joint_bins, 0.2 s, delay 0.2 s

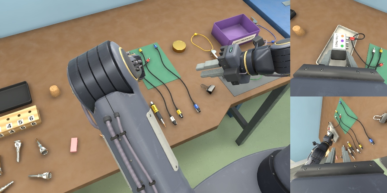R joints 66 34 83 139 65 -23 152, 422 -105 198, 64 49 -60, -43 -42 -80, 21. L joints -10 57 3 88 -103 32 -70, 659 110 54, 66 11 -74, 22 -97 5, 45. Torso joints 488. Camera 91 292 761, 49 -29 -82, -50 -87 2

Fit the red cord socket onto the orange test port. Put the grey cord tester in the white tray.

128 128 128 128 128 128 128 48 128 128 128 128 128 128 128 82 128
